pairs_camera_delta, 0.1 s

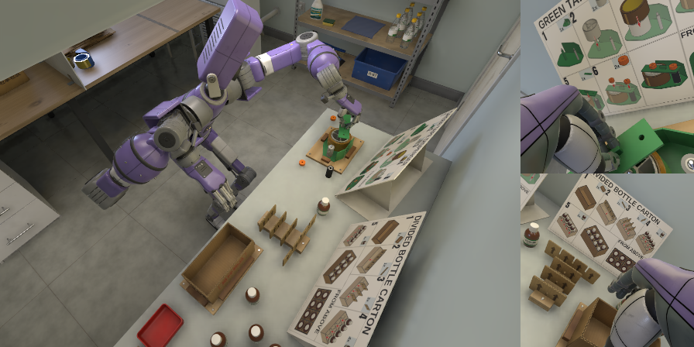R -126 57 827, 3 59 81, 80 47 -38, 96, tips 15 -12 123, 21 106 124, 4 106 125, -13 107 122. L 346 -194 1123, 3 59 80, -96 -22 19, 1, tips 15 -35 123, 23 -52 125, 7 -51 125, -10 -43 56. Base. Camera 935, -3 -59 -81

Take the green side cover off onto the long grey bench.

R: position x=+0 y=+0 z=+0 thumb thumb_x=+0 thumb_y=+0 thumb_z=+0 | L: position x=+41 y=-30 z=+20 rotation rx=-0.2 ry=-13.0 rz=-17.7 grip=-1 thumb thumb_x=+2 thumb_y=-17 thumb_z=-6 index index_x=-1 index_y=+8 index_z=-3 middle middle_x=-1 middle_y=+9 middle_z=-5 ring ring_x=+0 ring_y=+0 ring_z=+0
